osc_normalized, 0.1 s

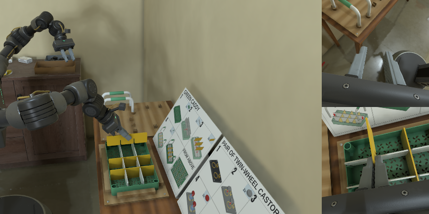R 621 -393 911, 63 -11 -77, -17 -99 0, 2. L 493 288 1062, 20 -69 -69, -96 -27 0, 31. Base. Camera 290 -1487 1606, 36 82 -44, 92 -39 3

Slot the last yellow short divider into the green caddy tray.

[0.000, 0.000, -0.019, 0.000, 0.000, 0.000, 1.00, 0.000, 0.000, 0.000, 0.000, 0.000, 0.000, 0.43, 0.000, 0.000, 0.000]
